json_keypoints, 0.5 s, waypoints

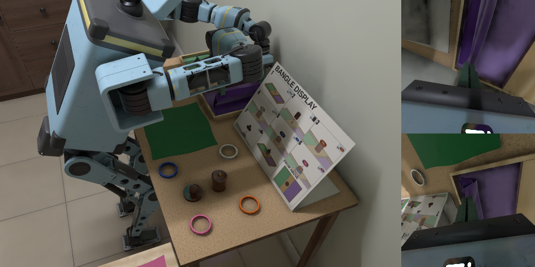R 428 -36 85, 0 -37 -93, 0 93 -37, 2. L 608 -35 81, 0 -37 -93, 0 93 -37, 2. Base. Camera -34 -1031 1011, 24 64 -73, 94 -34 1
{"right": {"points": [428.2, 8.6, 196.1, 427.8, -46.6, 89.0, 427.8, -26.1, 80.7]}, "left": {"points": [608.4, 10.0, 192.1, 608.1, -24.7, 76.7, 608.1, -45.2, 84.9]}, "base": [0.0, 0.0, 0.000]}

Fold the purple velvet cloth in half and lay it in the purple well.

{"right": {"points": [426.8, 56.8, 158.7, 427.8, 2.2, 51.3, 427.6, 20.8, 43.8]}, "left": {"points": [608.0, 58.0, 154.4, 607.6, 22.3, 39.4, 607.6, 3.7, 46.9]}, "base": [-0.2, 0.1, 0.000]}
